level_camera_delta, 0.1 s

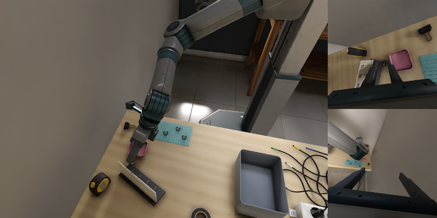R 38 297 1047, -59 43 -68, -81 -30 51, 128. L -127 691 410, -39 90 -20, 27 32 91, 36. Camera 739, -1 72 69, 100 1 0

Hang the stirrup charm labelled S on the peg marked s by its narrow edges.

R500500500500500500500 L499500501505468517500
